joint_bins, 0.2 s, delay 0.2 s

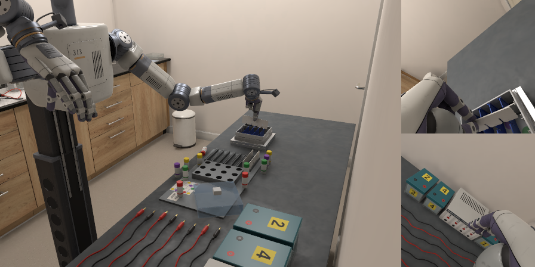R joints 102 87 -72 123 -95 85 -144, 443 -376 423, 0 0 -100, 100 0 0, 96, tips 15 -12 123, 21 106 124, 4 106 125, -13 107 122, -28 104 102. L joints 36 26 0 68 -23 -103 75, 558 557 118, -8 9 -99, 13 -99 -10, 0, tips 15 -40 124, 17 -52 126, 7 -45 62, -10 -43 56, -22 -42 51. Torso joints 825. Base. Camera 985 -832 632, -42 82 -38, 89 45 -1

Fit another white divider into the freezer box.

128 128 128 128 128 128 128 255 128 128 128 128 128 128 128 128 128 128 128 128 128 128 128 128 127 127 126 124 129 134 0 128 128 128 128 128 128 128 128 128 128 128 128 128 128 128 128 128 128 128
